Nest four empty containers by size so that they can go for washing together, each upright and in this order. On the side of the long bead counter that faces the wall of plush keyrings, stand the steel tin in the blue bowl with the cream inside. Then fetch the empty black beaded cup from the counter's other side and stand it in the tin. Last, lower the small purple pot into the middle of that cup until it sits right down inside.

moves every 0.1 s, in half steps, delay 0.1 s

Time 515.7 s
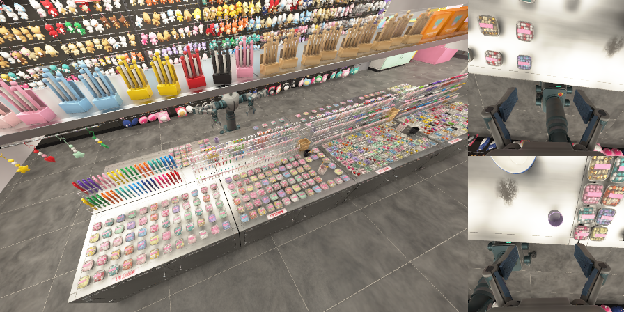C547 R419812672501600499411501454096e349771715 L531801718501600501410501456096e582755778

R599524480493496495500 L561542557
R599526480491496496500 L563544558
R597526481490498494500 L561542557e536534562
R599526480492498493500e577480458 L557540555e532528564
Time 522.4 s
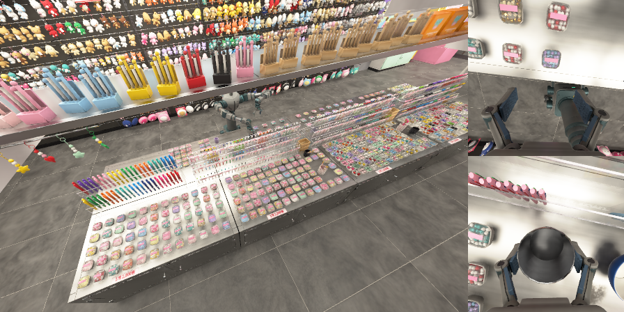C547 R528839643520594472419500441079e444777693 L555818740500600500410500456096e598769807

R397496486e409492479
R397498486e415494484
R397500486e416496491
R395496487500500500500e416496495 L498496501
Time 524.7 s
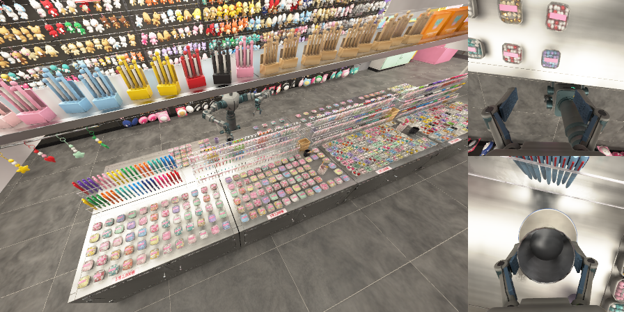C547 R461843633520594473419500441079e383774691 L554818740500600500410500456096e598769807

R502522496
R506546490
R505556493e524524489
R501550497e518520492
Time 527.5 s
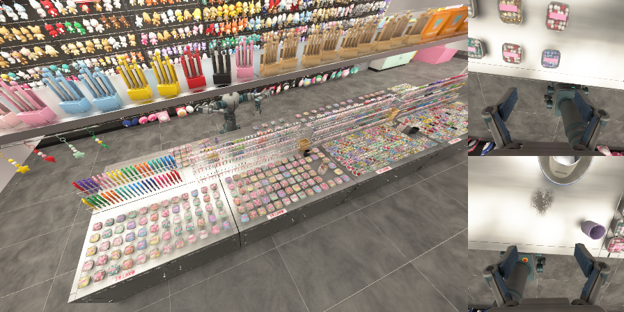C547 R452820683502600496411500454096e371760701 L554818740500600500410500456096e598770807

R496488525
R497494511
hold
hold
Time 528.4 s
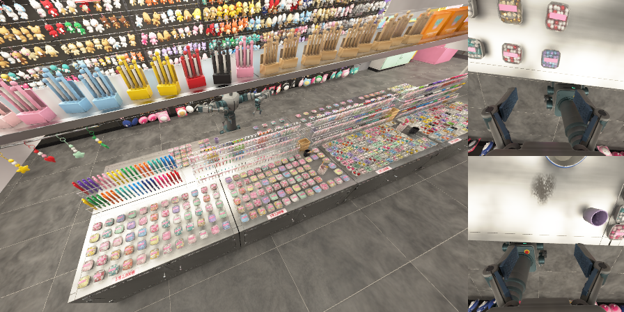C547 R451817689500600500410500456096e371759701 L554818740500600500410500457096e597770807

B498480500
B497476500
B496472499
B496468499
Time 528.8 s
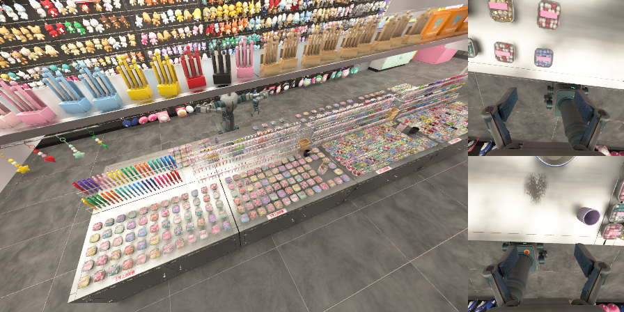C547 R443817687500600500410500456096e362759699 L546818737500600500410500457096e590769804

B496464499
B495459500
B494455500
B493451499
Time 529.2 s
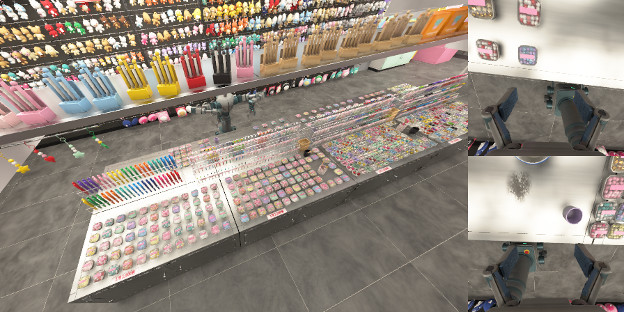C547 R428817681500600500410500456096e347759694 L531818732500600500410500457096e574769798

B493448499
B493445499
B493442499
B492439499
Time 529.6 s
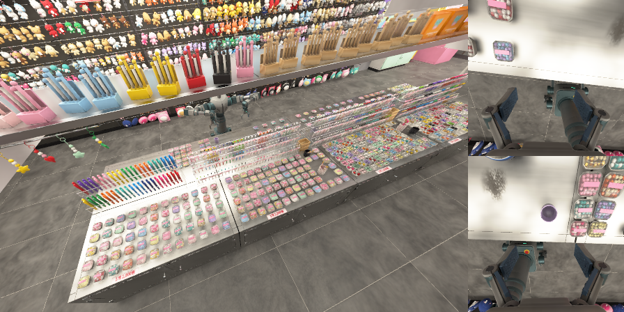C547 R405817674500600500410500457096e325759687 L508818724500600500410500457096e552769790

B492436499
B492434499
B491432499
B491431498
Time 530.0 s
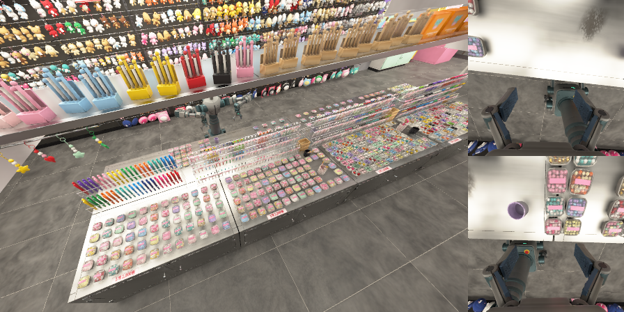C547 R378817665500600500410500457096e297759678 L481818715500600500410500457096e525769781

B491430498
B491428499
B491427499
B491427499
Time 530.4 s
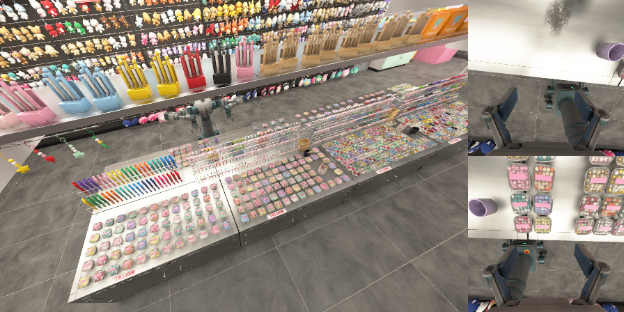C547 R347817655500600500410500457096e267759668 L451818704500600500409500458096e495769771

B490428499
B490428499
B491428499
B491429499
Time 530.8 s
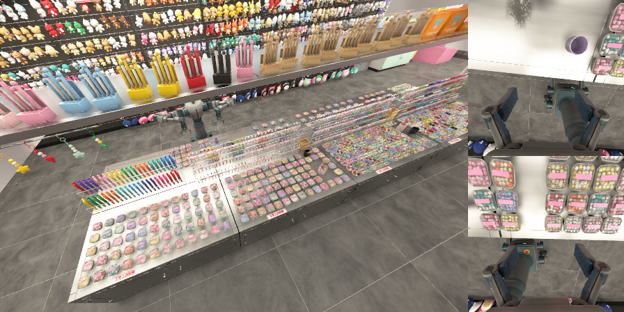C547 R316817645500600500409500458096e236759658 L420818694500600500409500458096e464770760

B491430499
B491432498
B492433498
B492436499
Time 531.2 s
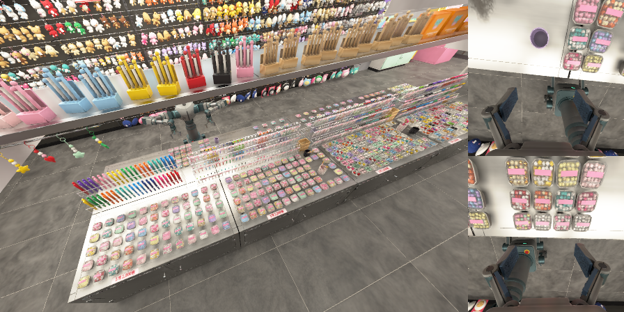C547 R285817636500600500409500458096e205759649 L389818684500600500409500458096e434770750

B492438499
B492441499
B493444499
B493448499
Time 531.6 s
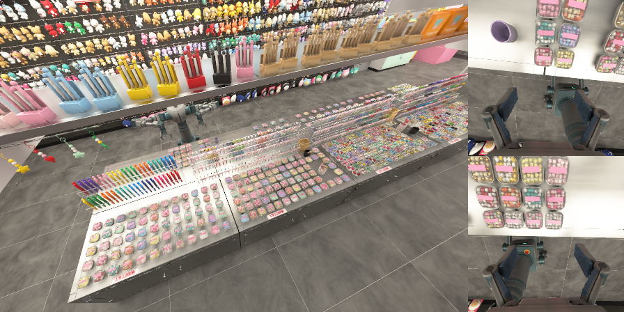C547 R258817627500600500409500458096e178759641 L362818675500600500409500459096e408770741

B494451499
B494454500
B495458500
B495462499
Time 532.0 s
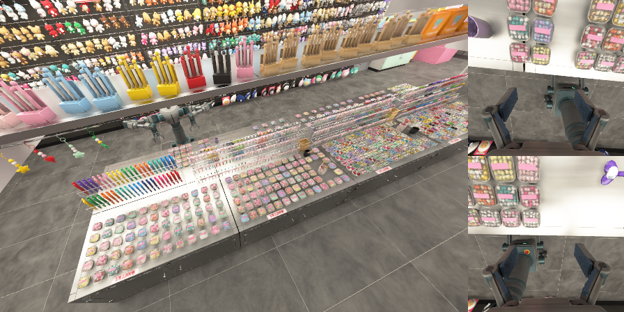C547 R236817620500600500409500458096e157759634 L340818668500600500409500459096e386770734

B496467499
B496471500
B497475500
B498480499
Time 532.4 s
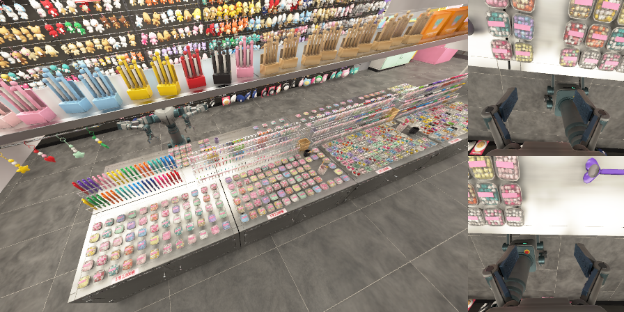C547 R221817616500600500409500459096e142759630 L326818663500600500409500459096e372770730

B498485499
B498490500
B499494500
hold
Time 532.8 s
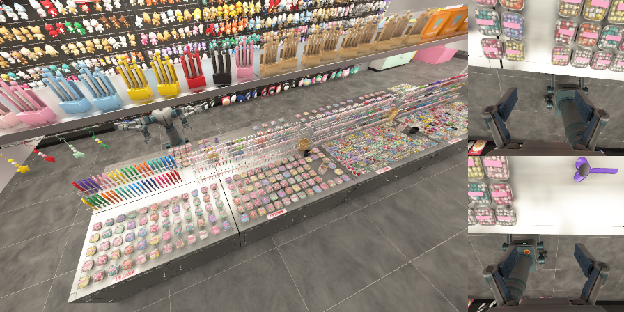C547 R214818613500600500409500459096e135759628 L319818661500600500409500459096e365770727

B500496500
B499491500
B498486500
B498481500
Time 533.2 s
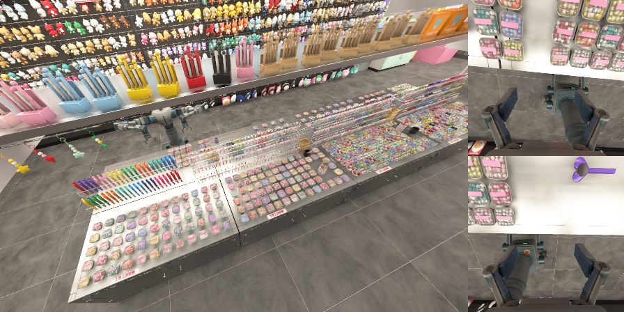C547 R213817613499600500409499459096e133759627 L318818661499600500409500459096e363770726

B497476500
B496471499
B496468499
B495464499
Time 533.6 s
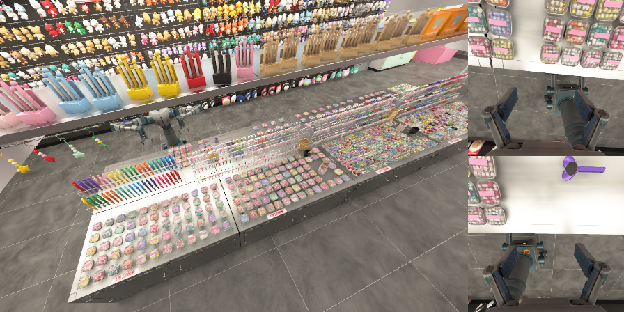C547 R203817610499600500409500459096e122759624 L307818657500600500409500459096e352769722

B495460499
B494455499
B494451499
B493448499
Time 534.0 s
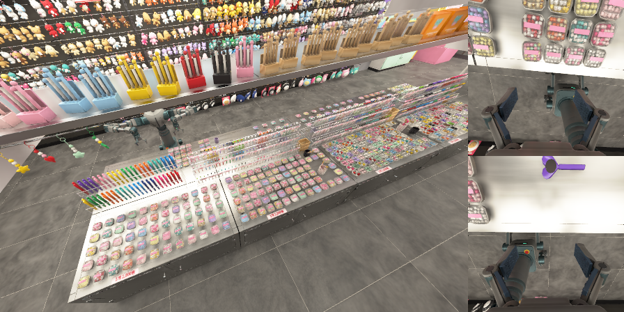C547 R185817605500600500409500459096e105759619 L290818652500600500409500460096e335769717

B493445499
B492441499
B492438499
B492436499
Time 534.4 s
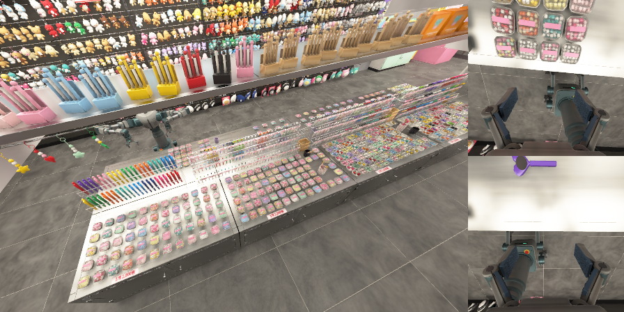C547 R161817598500600500409500459096e081759613 L266818644500600500408500460096e312769709

B492434498
B491432498
B491431499
B491429499
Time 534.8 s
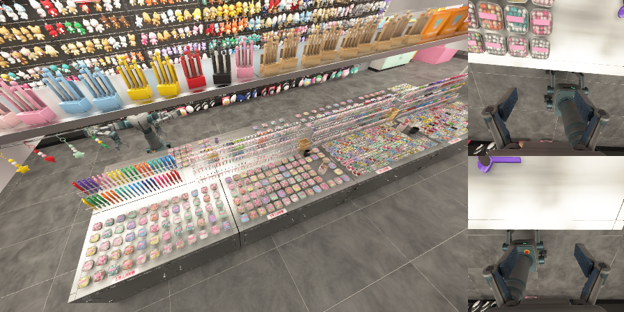C547 R132817589500600500408500460096e052759604 L237818635500600500408500460096e283769700

B491428498
B491428498
B490428498
B490427498
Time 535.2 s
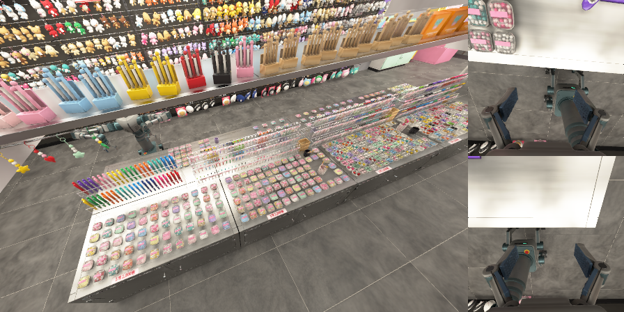C547 R100817580500600500408500460096e021759596 L206818626500600500408500461096e253769691

B491427499
B491428499
B491430498
B491431498
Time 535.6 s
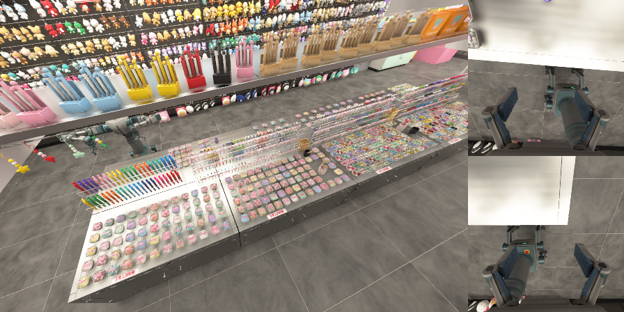C547 R069817571500600500408500461096e000759587 L174818616500600500408500461096e221770681

B491432499
B491434499
B492437498
B492439498
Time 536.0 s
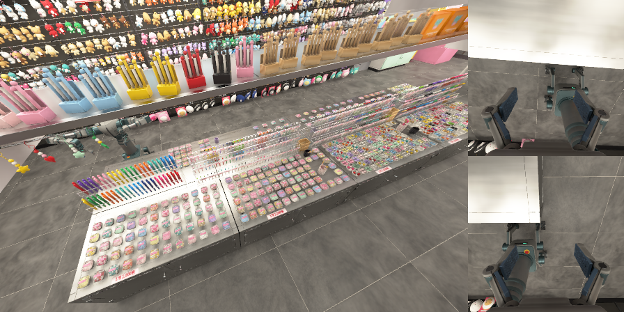C547 R038817563500600500408500461096e000759579 L144818608500600500408500461096e192770672

B493442499
B493445499
B493449499
B494452499
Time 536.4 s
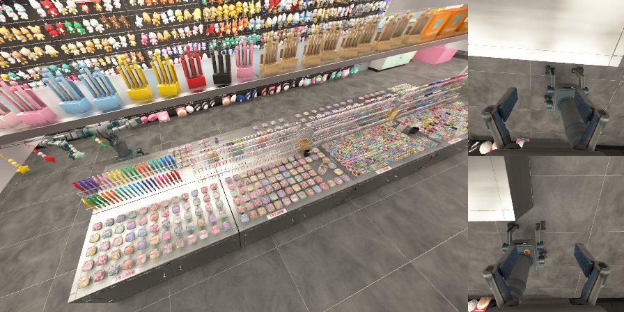C547 R012817556500600500408500462096e000759573 L118818600500600500408500462096e166769665

B495456499
B495460499
B495464499
B496468499
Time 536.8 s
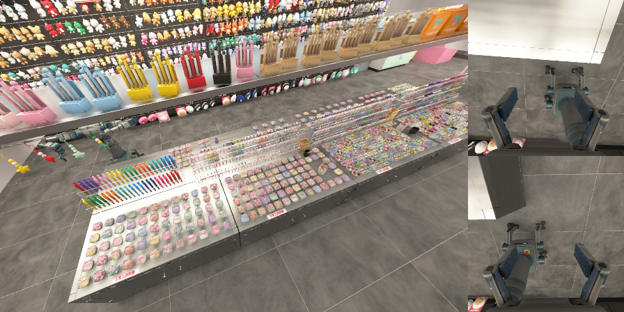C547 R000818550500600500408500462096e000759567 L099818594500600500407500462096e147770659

B496473500
B497478500
B498482499
B499487499
